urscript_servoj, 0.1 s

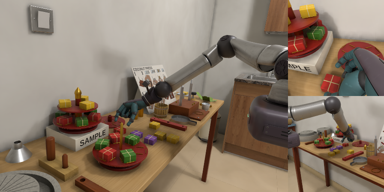R joints 45 81 52 89 12 1 -36, 651 54 57, 4 64 -76, 100 -6 0, 40, tips 15 9 124, 15 85 126, 7 44 74, -10 40 66, -21 39 60. Torso joints 728. Base. Camera 136 725 395, 50 -83 -25, -84 -53 7
servoj([0.7918, 1.4076, 0.9005, 1.5486, 0.2095, 0.0217, -0.6234])
rq_move(150)
set_thumb([0.015, 0.009, 0.124])
set_index([0.015, 0.085, 0.126])
set_middle([0.007, 0.044, 0.074])
set_ring([-0.010, 0.040, 0.066])
set_little([-0.021, 0.039, 0.060])
set_torso([0.728])
set_base([0.000, 0.000, 0.0000])

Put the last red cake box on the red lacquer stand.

servoj([0.7938, 1.4289, 0.9004, 1.5349, 0.1998, 0.0220, -0.6329])
set_base([0.000, 0.000, -0.0001])
